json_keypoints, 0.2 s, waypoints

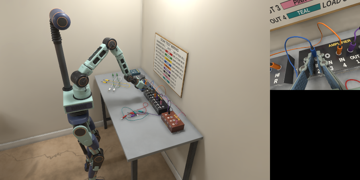R 661 107 96, 79 4 -62, 5 -100 -1, 12. Base. Camera 41 -1360 1098, 25 80 -54, 95 -30 0
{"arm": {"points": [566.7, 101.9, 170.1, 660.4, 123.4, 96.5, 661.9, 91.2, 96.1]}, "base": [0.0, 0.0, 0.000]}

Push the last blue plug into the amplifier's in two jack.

{"arm": {"points": [570.5, 102.6, 160.5, 664.1, 118.3, 86.4, 665.1, 98.3, 86.2]}, "base": [0.1, -0.1, 0.000]}
